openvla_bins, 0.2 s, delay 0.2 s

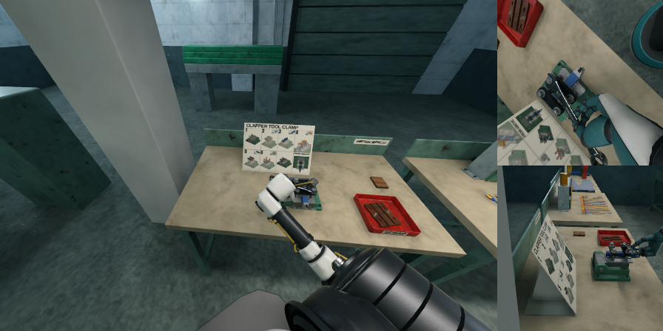R 172 78 745, 13 -42 90, 25 89 37, 0, tips 23 50 118, 27 69 125, 8 58 121, -10 40 67, -22 39 59. Base. Camera 1568, 0 -76 -65

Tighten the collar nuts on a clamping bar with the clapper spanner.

131 121 137 129 147 145 0 128 128 128 128 128 128 128 128 128 128 128 128 128 128 128 128 128 128
